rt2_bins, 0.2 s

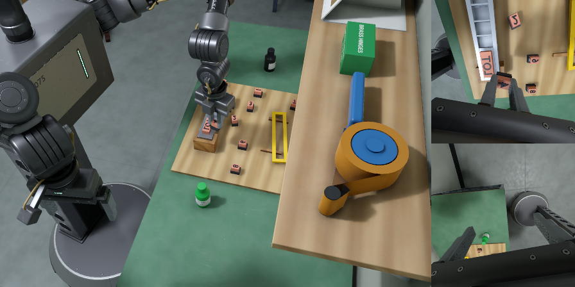R 429 -292 377, 1 0 -100, -94 -34 -1, 110. L 460 211 128, 0 -1 -100, 99 -11 0, 22. Camera 846 -512 1070, -29 54 -79, 90 45 -3

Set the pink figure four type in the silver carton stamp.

0 128 128 128 128 128 128 0 109 153 128 129 127 158 255
